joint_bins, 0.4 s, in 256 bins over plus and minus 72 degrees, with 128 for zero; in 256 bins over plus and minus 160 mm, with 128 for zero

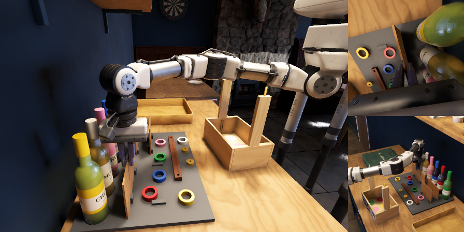R joints 23 97 -95 64 98 -89 -46, 879 97 118, 0 0 -100, 100 -6 0, 10. Torso joints 684. Base. Camera 829 505 427, -17 -90 -40, -98 17 2

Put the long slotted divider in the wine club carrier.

128 129 128 128 128 127 128 0 128 128 128 128
